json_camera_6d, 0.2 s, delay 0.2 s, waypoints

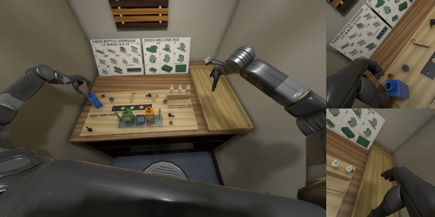R 278 -148 610, 0 57 82, 20 -81 56, 96, tips 15 -12 123, 21 106 124, 4 106 125, -13 107 122, -28 104 102. L -497 -120 699, 0 57 82, -31 78 -54, 42, tips 15 -18 125, 24 -75 125, 6 -76 126, -10 -40 66, -21 -39 60. Base. Camera 690, 0 -57 -82
{"right": {"position": [0.278, -0.148, 0.610], "rotation": [-0.980, -0.163, 0.115, 0.199, -0.806, 0.558], "gripper": 0.096, "thumb": [0.015, -0.012, 0.123], "index": [0.021, 0.106, 0.124], "middle": [0.004, 0.106, 0.125], "ring": [-0.013, 0.107, 0.122], "little": [-0.028, 0.104, 0.102]}, "left": {"position": [-0.497, -0.120, 0.699], "rotation": [0.949, 0.261, -0.175, -0.314, 0.780, -0.541], "gripper": 0.042, "thumb": [0.015, -0.018, 0.125], "index": [0.024, -0.075, 0.125], "middle": [0.006, -0.076, 0.126], "ring": [-0.010, -0.040, 0.066], "little": [-0.021, -0.039, 0.060]}, "base": [0.000, 0.000, 0.000]}

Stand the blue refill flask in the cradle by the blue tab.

{"right": {"position": [0.278, -0.148, 0.610], "rotation": [-0.980, -0.163, 0.114, 0.199, -0.806, 0.557], "gripper": 0.096, "thumb": [0.015, -0.012, 0.123], "index": [0.021, 0.106, 0.124], "middle": [0.004, 0.106, 0.125], "ring": [-0.013, 0.107, 0.122], "little": [-0.028, 0.104, 0.102]}, "left": {"position": [-0.497, -0.116, 0.705], "rotation": [0.885, 0.383, -0.264, -0.465, 0.727, -0.505], "gripper": 0.042, "thumb": [0.015, -0.019, 0.125], "index": [0.024, -0.074, 0.125], "middle": [0.006, -0.075, 0.126], "ring": [-0.010, -0.040, 0.066], "little": [-0.021, -0.039, 0.060]}, "base": [0.000, 0.000, 0.000]}
